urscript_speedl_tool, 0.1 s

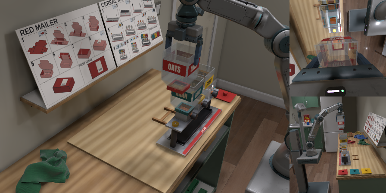R 148 473 1011, 0 100 0, 83 0 -55, 100. Base. Camera 967, 2 54 84, 100 -4 0

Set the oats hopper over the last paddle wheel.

speedl(in_tool([0.241, -0.015, -0.007, 0.00, 0.00, 0.00]), a=5)
rq_move(38)
set_base([0.000, 0.000, 0.00])
